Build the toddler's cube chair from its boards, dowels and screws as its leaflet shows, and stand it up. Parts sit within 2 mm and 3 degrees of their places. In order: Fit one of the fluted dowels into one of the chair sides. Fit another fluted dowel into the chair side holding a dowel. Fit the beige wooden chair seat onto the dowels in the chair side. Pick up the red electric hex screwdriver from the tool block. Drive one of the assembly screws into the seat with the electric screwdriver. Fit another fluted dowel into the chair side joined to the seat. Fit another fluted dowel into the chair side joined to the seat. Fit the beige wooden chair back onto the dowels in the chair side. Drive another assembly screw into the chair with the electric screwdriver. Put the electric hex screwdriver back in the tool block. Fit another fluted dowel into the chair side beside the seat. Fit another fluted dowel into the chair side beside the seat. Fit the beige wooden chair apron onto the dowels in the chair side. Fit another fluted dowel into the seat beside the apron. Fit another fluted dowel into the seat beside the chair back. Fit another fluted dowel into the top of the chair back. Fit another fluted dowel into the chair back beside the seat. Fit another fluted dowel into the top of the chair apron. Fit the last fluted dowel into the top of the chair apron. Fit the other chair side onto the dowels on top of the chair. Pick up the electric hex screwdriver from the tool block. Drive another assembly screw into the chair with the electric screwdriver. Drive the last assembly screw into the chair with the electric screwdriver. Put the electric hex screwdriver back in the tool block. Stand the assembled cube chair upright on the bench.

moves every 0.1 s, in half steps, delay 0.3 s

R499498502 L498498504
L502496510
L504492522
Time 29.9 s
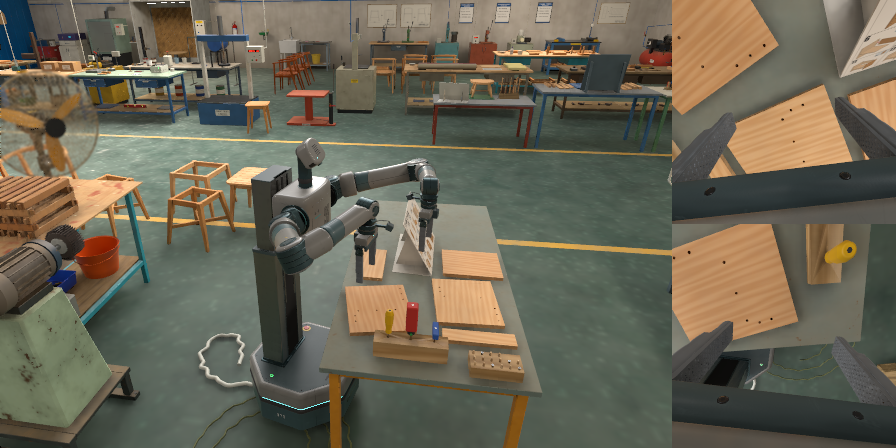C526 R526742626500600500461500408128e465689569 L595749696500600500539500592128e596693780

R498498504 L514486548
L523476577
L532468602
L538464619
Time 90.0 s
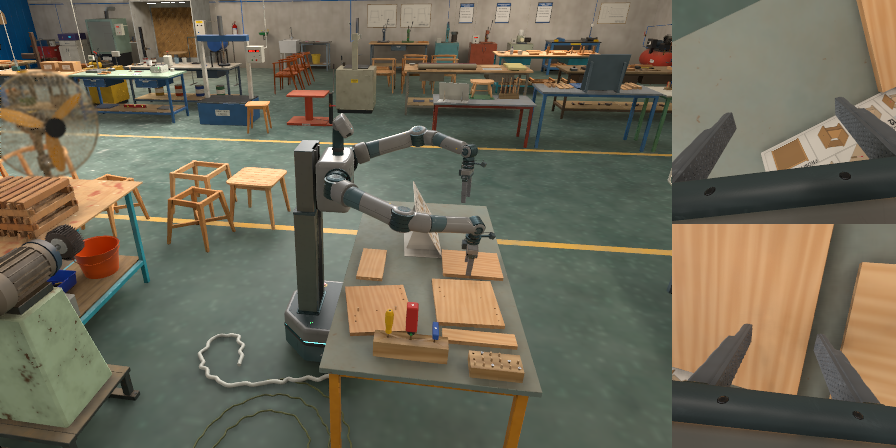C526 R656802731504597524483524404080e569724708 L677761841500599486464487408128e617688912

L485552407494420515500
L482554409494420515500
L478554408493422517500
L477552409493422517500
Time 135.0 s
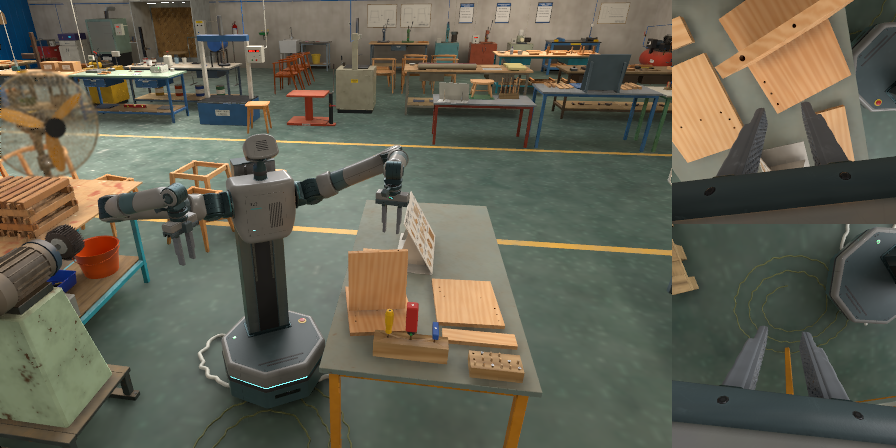C526 R359726625502600500548499588042e284686658 L555725677500600500405500532045e564671760

hold
hold
hold
hold
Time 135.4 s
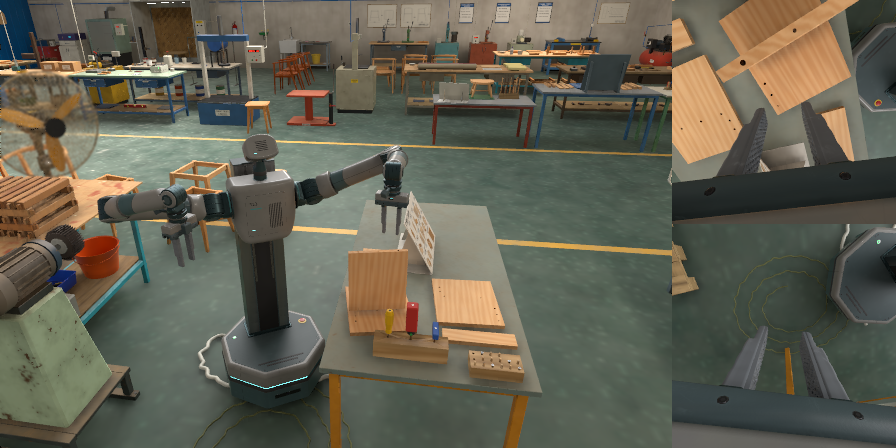C526 R359727624502600501548499588042e284686658 L554725676500600501405500532045e564671760

L491500491500500500460
L482504477500502500460
L468510454500504500460
L454514433500508500486
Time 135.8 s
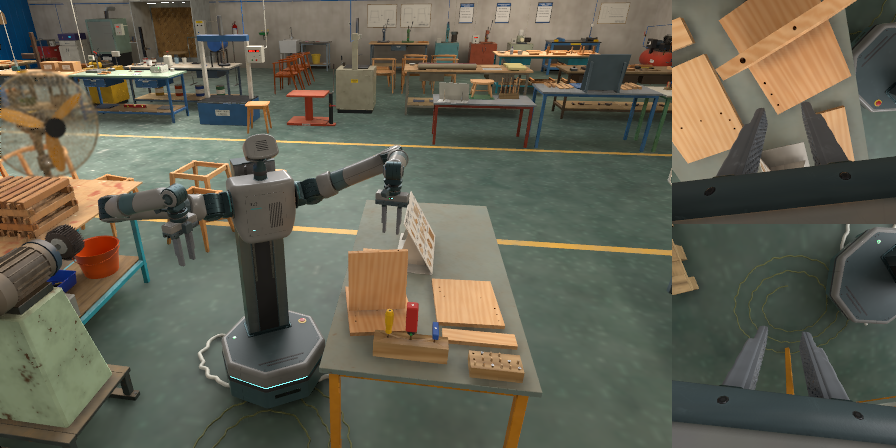C526 R359727624502600500548499588042e284686658 L555725676500600500405500532045e564671760

L442518416500508500500
L440518415498508499500
L451514430497506501500e472488429
L466510453497506501500
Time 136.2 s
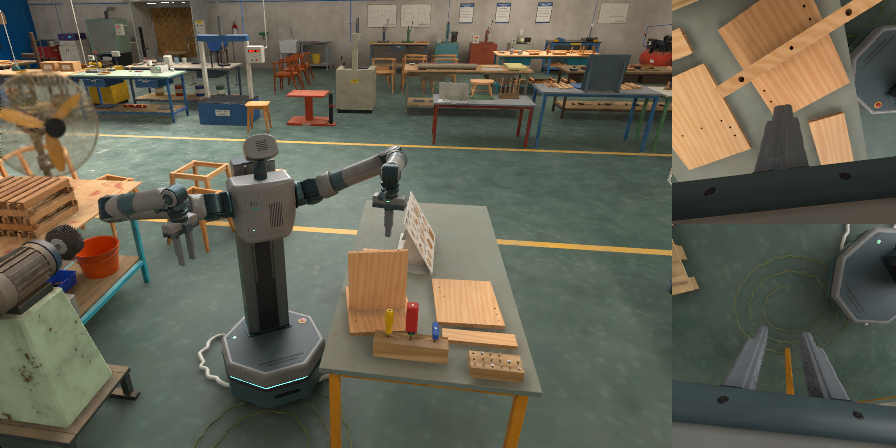C526 R359727624502600500548499588042e284686658 L550726670500600501406500534000e562670753

L481504476
hold
hold
hold
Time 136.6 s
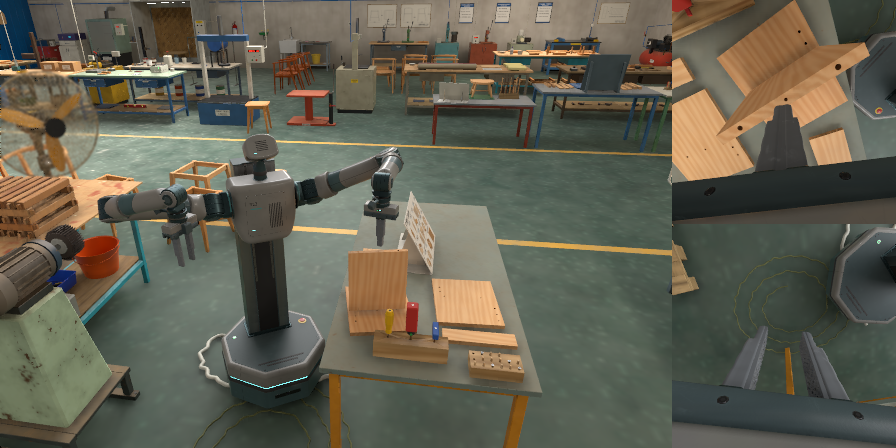C526 R359727624502600501548499588042e284686658 L542729657500600500408500538000e558668740

hold
hold
L501500503
L504500502
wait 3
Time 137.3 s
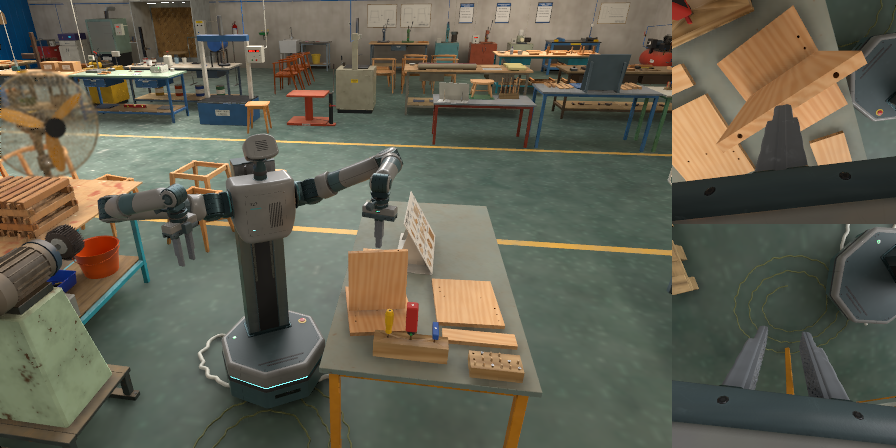C526 R359727624502600500548499588042e284686658 L540730655500600500408500539000e557667739

hold
L498510504
L498524504
L500538504
L501542503500498500500
